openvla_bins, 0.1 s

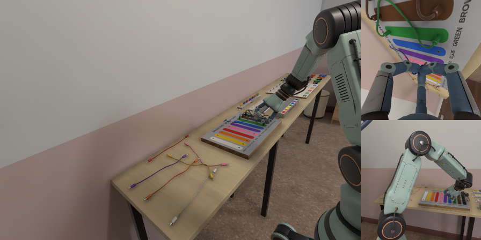R 385 -2 925, -55 70 45, 12 60 -79, 2, tips 0 -10 134, 4 3 129, -9 7 134. Base. Camera 495, -9 -90 -42

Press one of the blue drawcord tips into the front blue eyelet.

132 132 128 128 128 128 0 128 128 128 128 128 128 128 128 128 128 128 128
